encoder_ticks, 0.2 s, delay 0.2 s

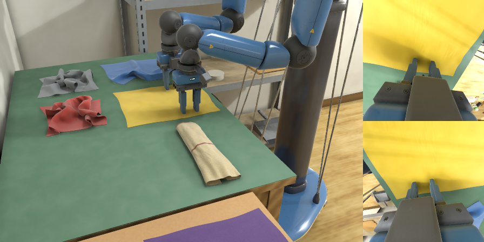R joints -22 -1 107 0 -106 -65, 401 -85 816, 0 0 -100, 100 -5 0, 33. L joints -19 0 106 0 -106 -74, 412 100 815, 0 0 -100, -100 5 0, 33. Torso joints 687. Base. Camera 767 962 1312, -31 -81 -50, -93 36 -2
1796,2038,3264,2048,841,1309,33,1829,2043,3257,2047,846,1210,33,687,0,0,2048

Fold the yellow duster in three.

1797,2037,3262,2048,844,1309,33,1829,2042,3254,2047,849,1210,33,687,0,0,2048
